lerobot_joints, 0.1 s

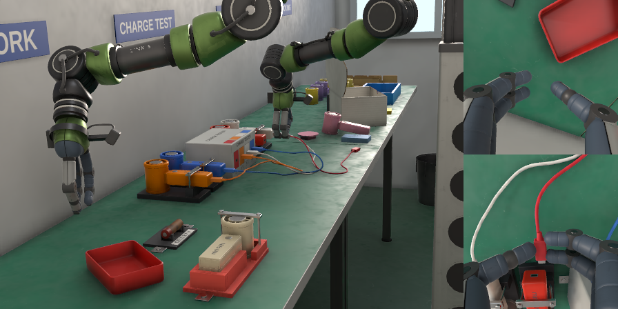R joints 17 -8 85 -41 -67 -96, 378 -383 860, 0 0 -100, -3 100 0, 9, tips 0 -14 128, 12 12 130, -12 12 130. L joints 14 20 60 -40 -86 -80, 536 409 917, -1 -1 -100, -34 94 0, 24, tips 0 21 146, 12 -20 146, -12 -21 147. Torso joints 835. Base. Camera -116 1325 1263, 35 -90 -24, -94 -35 -5
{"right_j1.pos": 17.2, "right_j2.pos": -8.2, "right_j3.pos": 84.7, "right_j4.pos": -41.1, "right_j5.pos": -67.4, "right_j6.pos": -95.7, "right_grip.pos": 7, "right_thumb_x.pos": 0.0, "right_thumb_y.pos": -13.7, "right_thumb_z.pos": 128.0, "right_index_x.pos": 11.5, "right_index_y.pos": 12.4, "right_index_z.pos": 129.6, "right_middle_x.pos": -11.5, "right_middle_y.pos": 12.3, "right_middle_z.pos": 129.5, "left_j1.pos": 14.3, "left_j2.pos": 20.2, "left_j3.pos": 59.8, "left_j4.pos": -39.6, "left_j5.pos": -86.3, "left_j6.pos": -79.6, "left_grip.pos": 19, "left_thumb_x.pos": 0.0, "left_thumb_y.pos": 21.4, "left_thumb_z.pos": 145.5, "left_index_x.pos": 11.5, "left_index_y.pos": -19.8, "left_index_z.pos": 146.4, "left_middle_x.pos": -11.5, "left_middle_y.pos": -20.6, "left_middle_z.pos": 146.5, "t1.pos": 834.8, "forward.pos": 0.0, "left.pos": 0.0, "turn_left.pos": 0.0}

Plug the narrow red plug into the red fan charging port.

{"right_j1.pos": 18.4, "right_j2.pos": -3.6, "right_j3.pos": 76.8, "right_j4.pos": -42.4, "right_j5.pos": -64.4, "right_j6.pos": -93.5, "right_grip.pos": 0, "right_thumb_x.pos": 0.0, "right_thumb_y.pos": -8.1, "right_thumb_z.pos": 125.3, "right_index_x.pos": 11.5, "right_index_y.pos": 8.3, "right_index_z.pos": 127.6, "right_middle_x.pos": -11.5, "right_middle_y.pos": 7.7, "right_middle_z.pos": 127.6, "left_j1.pos": 14.4, "left_j2.pos": 20.1, "left_j3.pos": 59.8, "left_j4.pos": -39.6, "left_j5.pos": -86.3, "left_j6.pos": -79.6, "left_grip.pos": 19, "left_thumb_x.pos": 0.0, "left_thumb_y.pos": 20.6, "left_thumb_z.pos": 145.5, "left_index_x.pos": 11.5, "left_index_y.pos": -19.3, "left_index_z.pos": 147.1, "left_middle_x.pos": -11.5, "left_middle_y.pos": -20.4, "left_middle_z.pos": 146.6, "t1.pos": 834.9, "forward.pos": 0.0, "left.pos": 0.0, "turn_left.pos": 0.0}
